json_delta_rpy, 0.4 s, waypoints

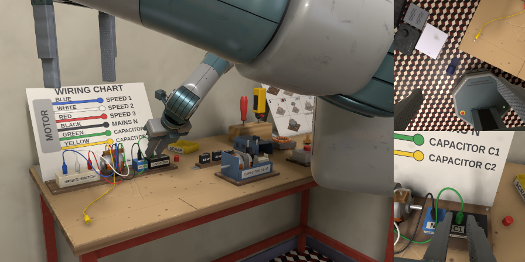R 631 -306 862, 59 -40 -70, -56 -83 0, 25. L 500 147 1133, 0 0 -100, 0 -100 0, 128. Base. Camera 100 611 1174, 37 -90 -22, -92 -38 0

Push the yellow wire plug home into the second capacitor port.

{"right": {"position": {"x": -38.4, "y": 112.5, "z": 66.1}, "rotation": {"roll": 13.3, "pitch": 18.0, "yaw": 0.8}}, "left": {"position": {"x": 0.1, "y": 0.2, "z": -0.3}}, "base": {"forward": -0.1, "left": 0.1, "turn_left": 0.0}}
